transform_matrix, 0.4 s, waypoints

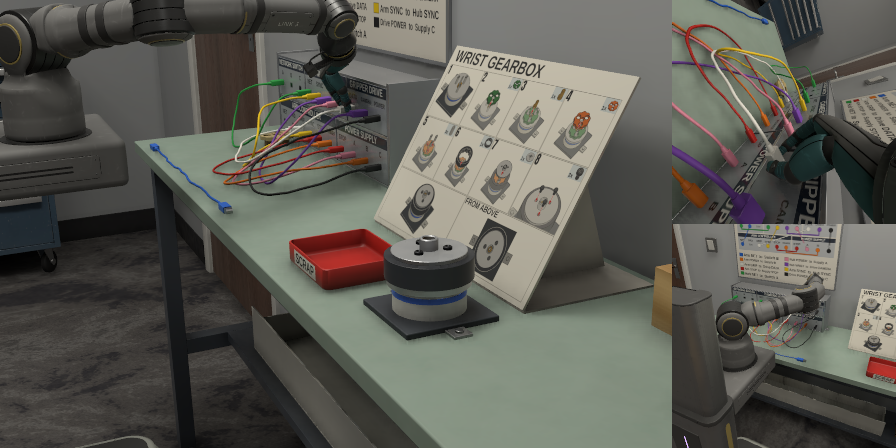R 602 -13 931, 39 3 -92, -2 100 2, 5, tips 15 27 104, 13 52 105, 5 38 52. Base. Camera -46 -1582 1224, 35 89 -30, 93 -38 -4
matrix: -0.920 -0.024 0.392 0.602 -0.014 1.000 0.028 -0.013 -0.392 0.020 -0.920 0.931; gripper: 0.005; thumb: 0.015 0.027 0.104; index: 0.013 0.052 0.105; middle: 0.005 0.038 0.052
base: 0.000 0.000 0.000

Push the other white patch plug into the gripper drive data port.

matrix: -0.921 -0.017 0.390 0.601 -0.006 1.000 0.029 -0.013 -0.390 0.024 -0.921 0.934; gripper: 0.010; thumb: 0.015 0.024 0.105; index: 0.013 0.055 0.105; middle: 0.006 0.037 0.053
